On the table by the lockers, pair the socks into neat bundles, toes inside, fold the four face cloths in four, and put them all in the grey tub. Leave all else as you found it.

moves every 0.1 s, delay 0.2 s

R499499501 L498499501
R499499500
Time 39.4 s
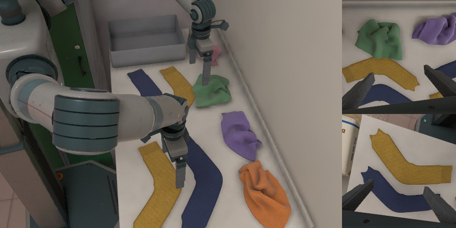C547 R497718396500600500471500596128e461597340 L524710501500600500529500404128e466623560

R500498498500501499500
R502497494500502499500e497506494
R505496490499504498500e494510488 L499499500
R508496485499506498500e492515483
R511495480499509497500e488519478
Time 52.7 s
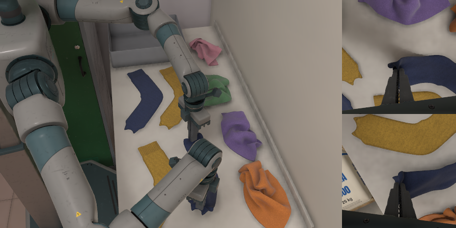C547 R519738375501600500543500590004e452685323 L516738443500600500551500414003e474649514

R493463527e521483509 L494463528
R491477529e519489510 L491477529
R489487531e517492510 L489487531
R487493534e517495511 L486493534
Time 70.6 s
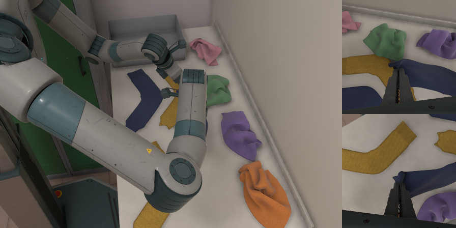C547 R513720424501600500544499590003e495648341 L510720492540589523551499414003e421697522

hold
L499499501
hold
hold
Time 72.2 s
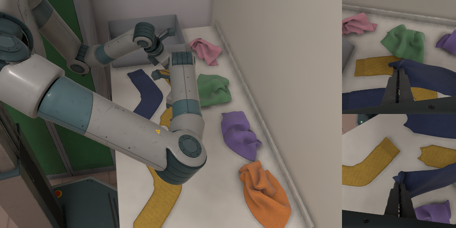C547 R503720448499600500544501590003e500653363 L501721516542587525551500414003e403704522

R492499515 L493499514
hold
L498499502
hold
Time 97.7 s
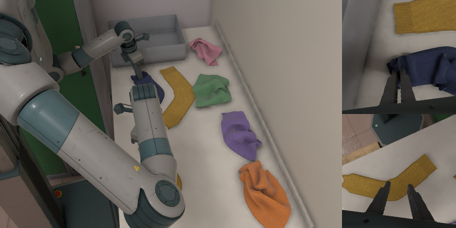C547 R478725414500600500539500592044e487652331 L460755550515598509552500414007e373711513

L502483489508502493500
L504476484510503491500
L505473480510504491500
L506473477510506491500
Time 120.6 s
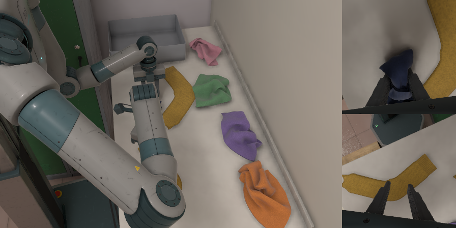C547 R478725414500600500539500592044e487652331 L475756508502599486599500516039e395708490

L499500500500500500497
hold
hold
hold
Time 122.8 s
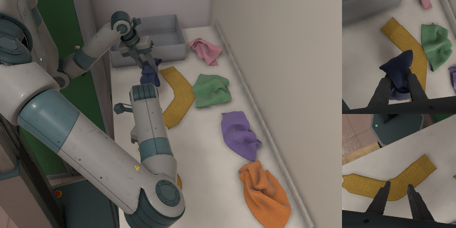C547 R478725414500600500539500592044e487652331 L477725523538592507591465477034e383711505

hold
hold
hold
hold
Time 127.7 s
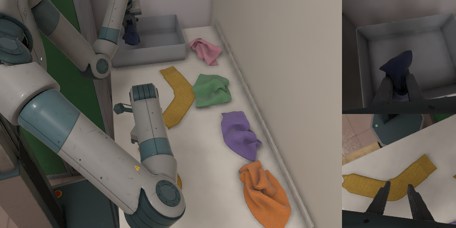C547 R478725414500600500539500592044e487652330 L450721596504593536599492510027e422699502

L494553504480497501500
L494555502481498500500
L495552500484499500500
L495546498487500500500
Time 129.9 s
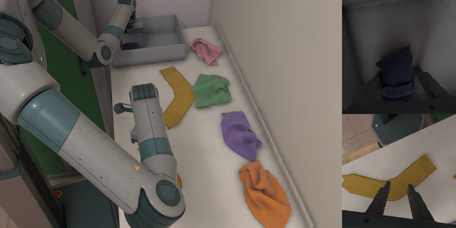C547 R478725414500600500539500592044e487652330 L448754598500600500599500516084e422697517

hold
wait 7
L499490499501500500500
L500480499503500500500
L501467500505500500500
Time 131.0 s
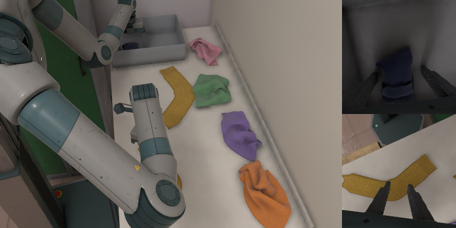C547 R478725414500600500539500592044e487652330 L448754598499600500599501516112e422697517

L501457500507500501497
L502451500510501500500
L503450499512502499497
L504453499513503498497
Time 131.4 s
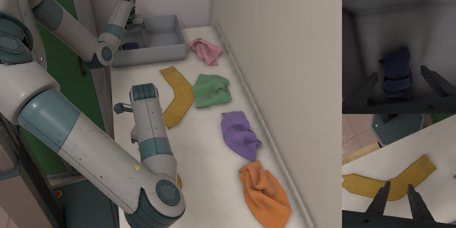C547 R478725414500600500539500592044e487652330 L448743598499600506599500516109e424697514

L503457499513503497497
L502466500511503497497
L502474500509502497497
L501484500505502498497
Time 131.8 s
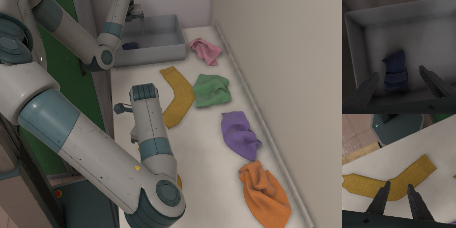C547 R478725414500600500539500592044e487652330 L449730597502598519599495513104e425697510

hold
hold
hold
hold
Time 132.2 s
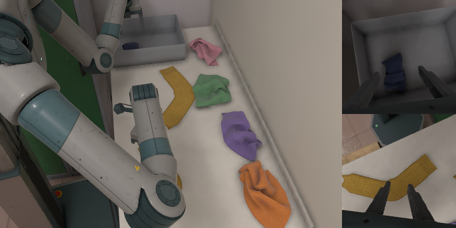C547 R478725414500600500539500592044e487652330 L450723597505596527599492510100e424697508

R500499510 L506498496501503500496
R502499521500501500500 L514496492502507499487
R505500536 L525494485503513499500
R508500546500502500500 L532493481504518499490
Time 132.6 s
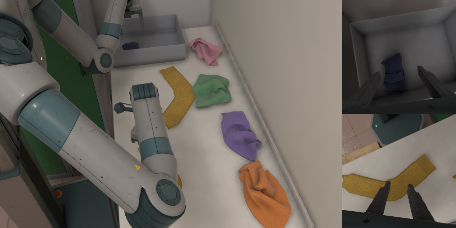C547 R479725417500600500539500592044e488653333 L452722596506596527599491507087e425697507

R509500552500503500500e517512553 L536493478504521499500
R509500554500503500497e516510554 L536493476504522499491
R508501553e513509553 L536494476503522499500
R507502551501502500500e510508550 L534495476503522499491
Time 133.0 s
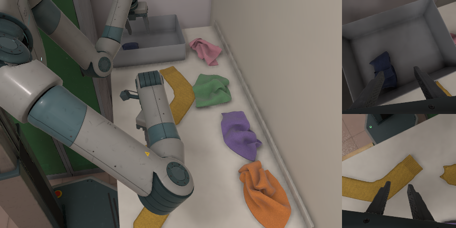C547 R482725431500600500541500591044e492657344 L462721590512595529599491488067e424698503

R507502548501502499500 L532497476502522500500
R508502546501502499500 L530498476502522501491
R507503543500502499500 L528499476502521502500
R507504541 L527500476502521503495
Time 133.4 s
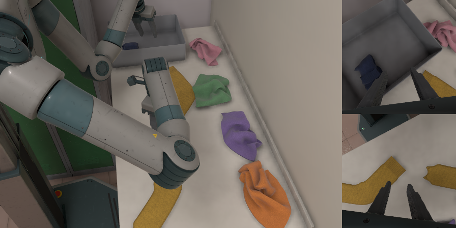C547 R485726447500600500544500590041e496660361 L473719582520594528593491463049e424698499

R507505540500501500500 L526502476502521504500
R507507539501501500500 L525506475501522505494
R507511537 L524512474500522505500
R507514536501501499500 L523518474498522506495
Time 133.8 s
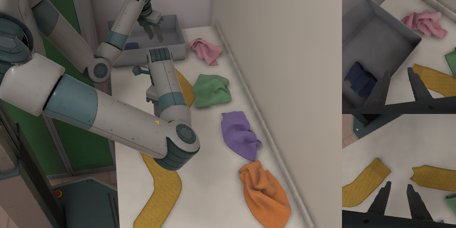C547 R488728461500600499545501589041e497662376 L482720574522594525581496442038e423699498

R507517533e496504532 L521524475497522506500
R506520529500501499500 L518529479495521507496
R505523523 L514533484494519507500
R503526518 L509535489494517507500
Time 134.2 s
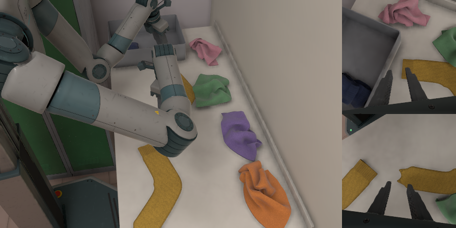C547 R491733473500600500546500589041e497664387 L490726565521596518564501423029e422699498

R502528513 L505538493493513509500
R501528509 L503539495493510510500
R501525504 L501534498494507510500
R500520502 L500528499495505508500
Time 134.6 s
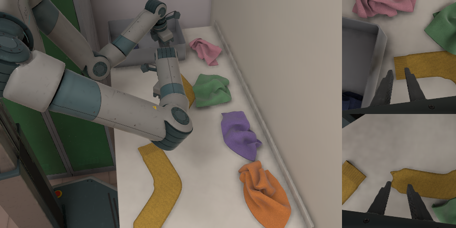C547 R493743479500600499546501589041e493667395 L493740562512599507548500412030e423698504

R500513500 L499517499
hold
L499501499
R499499499 L499499499500500500500
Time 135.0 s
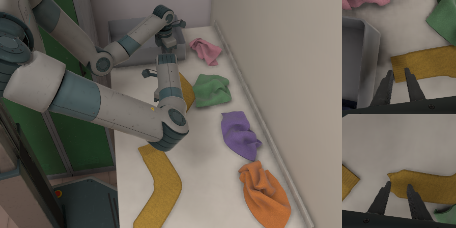C547 R493749480500600499546501589041e492669396 L493748562505600502544500410030e425697507

hold
hold
hold
hold
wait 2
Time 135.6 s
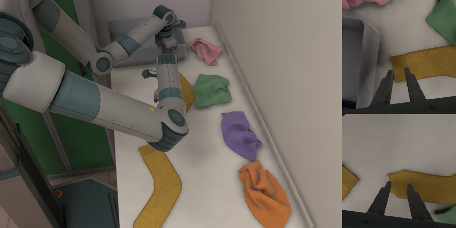C547 R493749480500600500546500589041e492670396 L493748562505600502544500410030e425697507

R500503498 L499504499500500501500
R500507498 L500509499499500502500
R499513498501501500500 L500514499499500503500
R499515499e497504501 L500516499498500503500
R498514499 L499515498
R499511499 L499512499499500502500
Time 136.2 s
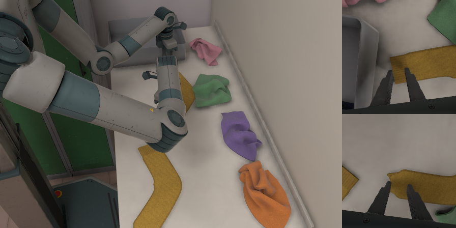C547 R493751479500600500547500588041e491671395 L493751561503600502544500410030e425697508

R499506499500500500500 L499507499
R499503499
hold
hold
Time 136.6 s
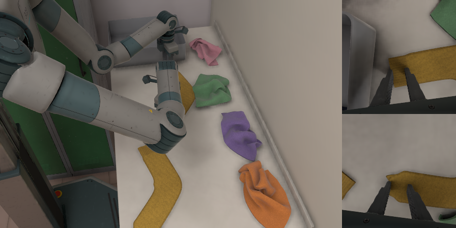C547 R493755479500600500547500588041e490672395 L493755561500600500544500410030e426697509

R499499499500500500497
R499499500500500500509
hold
hold
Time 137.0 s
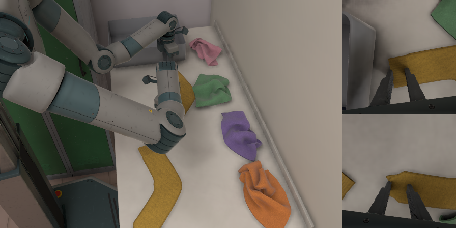C547 R493756479500600500547500588038e490672396 L493756561500600500544500410030e426696509

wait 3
R499501499 L499500499
R499502499 L499501499
R499503499
R499503499 L500501499
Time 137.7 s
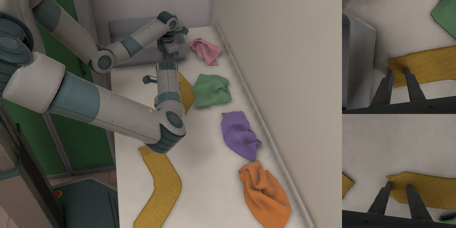C547 R493756479500600500547500588040e490672396 L493756561500600500544500410030e426697509

hold
R500502500500500500492 L500501499500500500495
R501502502 L500501498
R501502503500500500490 L501502497500500500493
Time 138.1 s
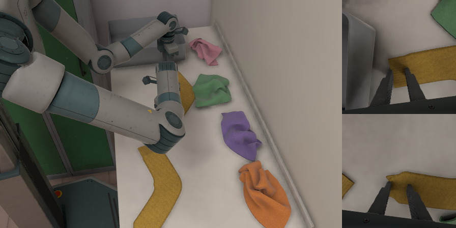C547 R493756479500600500547500588040e490672396 L493756561500600500544500410030e426696509

R502502504500500500492 L502502495
R502502504500500500490 L502501495500500500494
R502502505 L502501494
R502502505499500500491 L502502495499500500496
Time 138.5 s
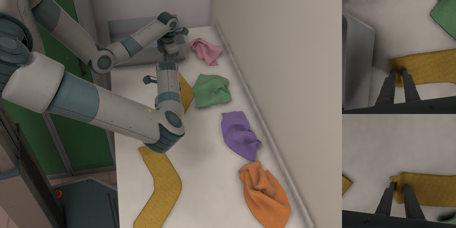C547 R494756480500600501547499588024e490672397 L494756561500600500544501410018e426696509

R502502505 L502502495
R502502504500500500495 L501502496500500500495
R501502504 L500502496
R501502502 L500501497
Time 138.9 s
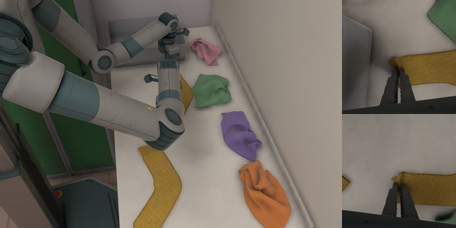C547 R495756482500600500547500588004e489672399 L495756559500600500544500410004e427696508

hold
L499502498
hold
hold
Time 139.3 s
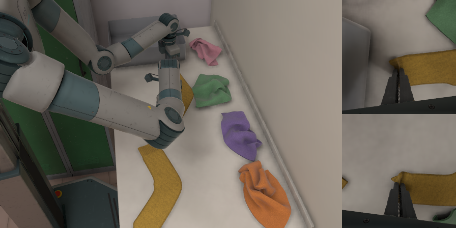C547 R495756483500600501547499588004e489672400 L495756558500600501544501410004e427696508

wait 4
Le497501507
L500502499e491503516
Le485504526
L499502499499500499500e482504531
Le480503534
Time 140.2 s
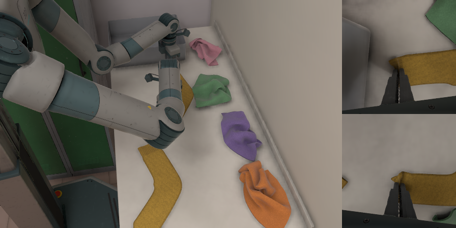C547 R495756483500600501547499588004e489672400 L495756558499600501544501410004e426697509

Le481502535
Le483500537
Le484498537
Le485496537
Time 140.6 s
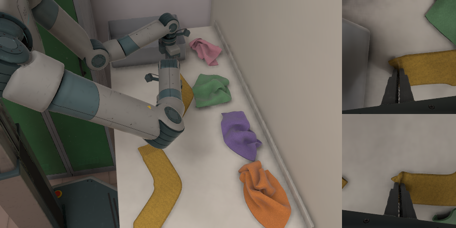C547 R495756483500600501547499588004e489671400 L495756558500600501544501410004e420698519

Le487493537
Le488491538
Le489489538
Le491487537
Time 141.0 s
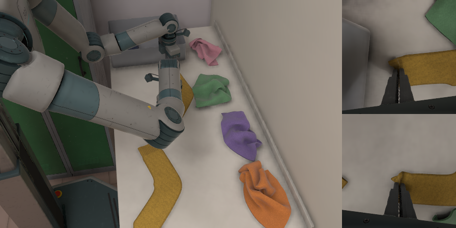C547 R495756483500600501547499588004e489671400 L495756558500600501544501410004e413696534

Le493486537
Le494484536
R500499500 L500501499
L500500499500500500500
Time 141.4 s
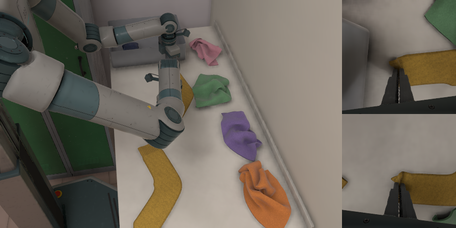C547 R495756483500600501547499588004e489671400 L495756558500600501544501410004e412694542

L500500499
R499500500
hold
hold
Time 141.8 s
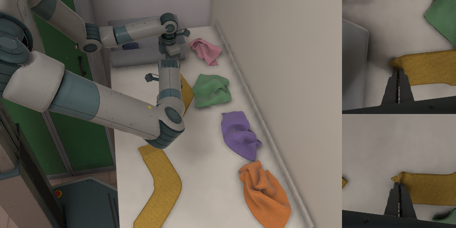C547 R495756483500600500547500588004e489671400 L495756558500600500544500410004e412694542

R499495493 L498495493501500499500
R499489485 L498489487502500497500
R500479474 L498479477503500494500
R500469467 L498469470504501490500
R500460464 L499459466505501486500
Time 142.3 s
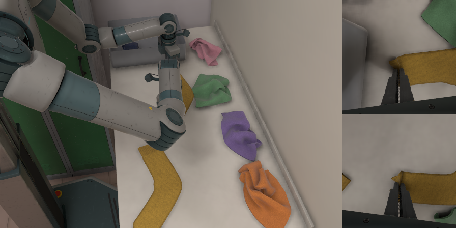C547 R495754481500600500547499588004e490671398 L495754556502600502544501410004e410695541

R501455464e517480466 L500454465506501483500
R502455466 L501454465506501482500
R502458466 L502458465505501483500
R502468464 L503467464503501486500
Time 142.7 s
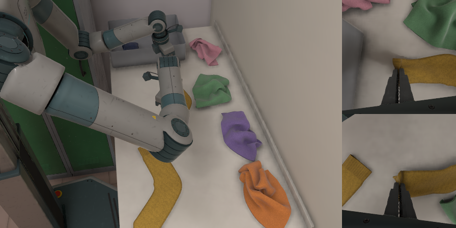C547 R495742469501600501547499588004e494667385 L495742545518598507543499410004e402700537

R502477462 L503476462501501490500
R502485459 L503484459
R503488457 L503488457499501496500
R503491455e500488458 L503491456498501497500
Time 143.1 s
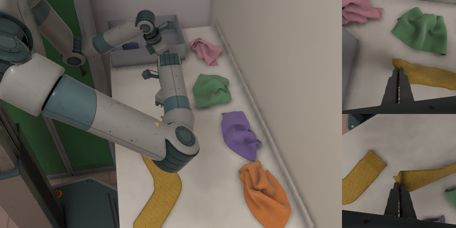C547 R496731456500600501547499588004e497661370 L496731531534594510542495409004e396704530

R503492454e498487457 L502492454498501497500
R502492453e496486455 L502493453497501498500
R502493452e493486454 L503493451498501498500
R503494450e491485452 L503493449498501498500
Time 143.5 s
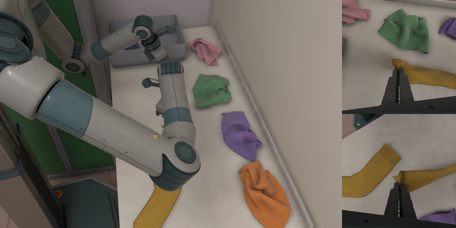C547 R497728441500600501547499588004e496657356 L496728516536593508541492409004e397706522

R503495448e489484451 L503494448498501498500
R504495446 L504495446497501498500
R504495445 L504495445497501498500
R504496443 L504496444498501498500
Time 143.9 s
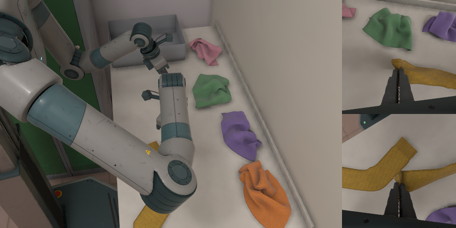C547 R498727426500600501547499588004e493653343 L497727501538592506540489409004e399707514

R503496443 L504497443498501498500
R503497445 L503497445498501498500
R502498450 L503498449498501499500
R502499459 L502498459498501499500
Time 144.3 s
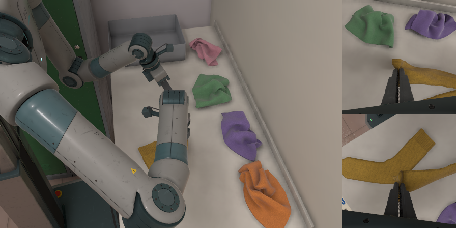C547 R499725405500600501547499588004e484645322 L498725480540592503538486409003e401707499

R502499470 L501499470498501499500
R501499482 L500499483
hold
hold
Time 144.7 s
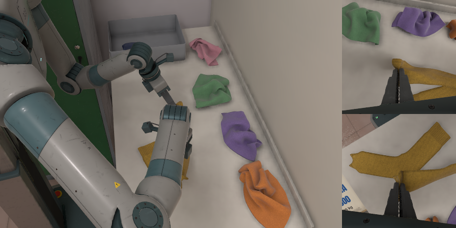C547 R500725393500600501547499588004e478641313 L499725469541591501538484409003e402707492

hold
hold
L499499500
hold
R498499502
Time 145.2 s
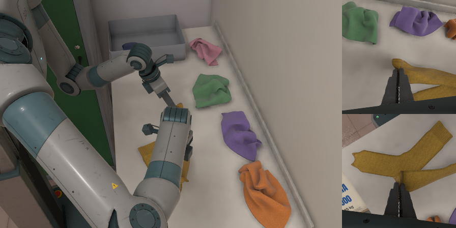C547 R500725393500600501547499588004e478640312 L499725468541591500537484409003e402707492

hold
hold
hold
hold
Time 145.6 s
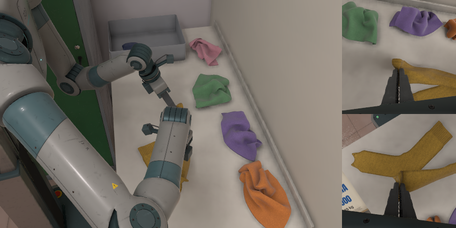C547 R500725393500600501547499588004e478640312 L499725468541591501537484409003e402707492

R499499492 L499499493e504499498
R499499483e493489487 L500499483500500500500e507497494
R498499471 L500499471500500501500e513496496
R497499462 L499499462e518494501
R493499459 L496500460500500502500e520493503
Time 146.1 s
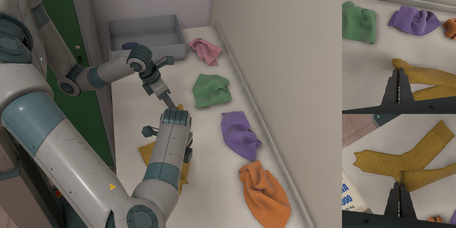C547 R500725388500600501547499588004e476638309 L499725463540591501538484409003e404706490

R491499461 L493500462499500503500e520493502
R488499466 L489501467499500504500e518493501
R485501471 L487501472499500504500e516494502
R482503477 L483503477499499505500e515495504
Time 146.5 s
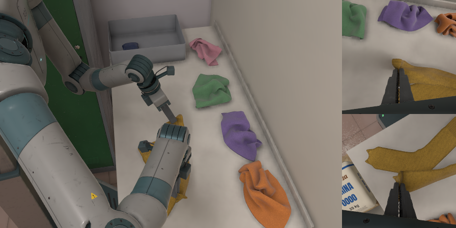C547 R497726375500600501547499588004e468631300 L497726450538593501538486409003e410704491

R479505481 L480506481499499507500e513495505
R476511485 L476513485500499509500e511496505
R474519488 L474519489501499511500e505498500
R474524492 L474525493501499511500e498501496
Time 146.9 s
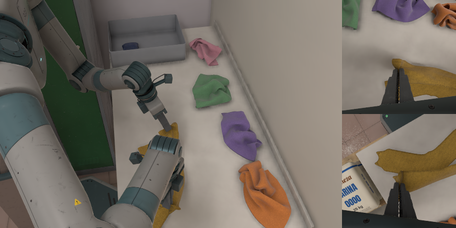C547 R492727369500600501547499588004e463628296 L492727444532595502540488409003e413703492

R475527496 L475528496500499511500e492503495
R477529499 L477529499500499510500e489504496
R479531501 L479531501499499509500e489504498
R480532501 L481532501499499509500
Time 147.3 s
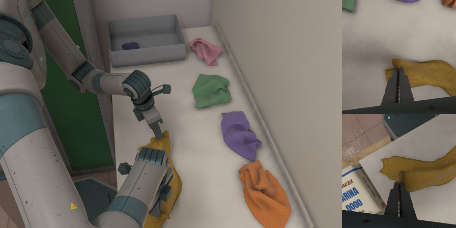C547 R483736366500600501547499588004e460630294 L483737442519598503542495410003e412703492

R481532500 L482532501498499510500
R484530500 L484530500498500510500
R487527500 L487527500497500509500
R490521500 L490522500498500507500
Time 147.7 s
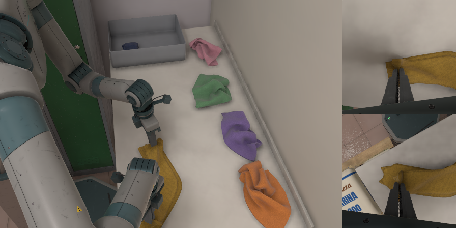C547 R477747367500600501547499588004e459636296 L478747442508600502544499410003e408705491

R493516500 L492516500498500505500
R495509501 L495509500499500503500
hold
hold
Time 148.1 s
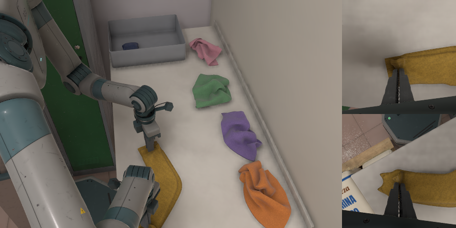C547 R475754366500600501547499588004e459639297 L475754442501600500544500410003e407705491

hold
hold
L499499501
hold
L499499502
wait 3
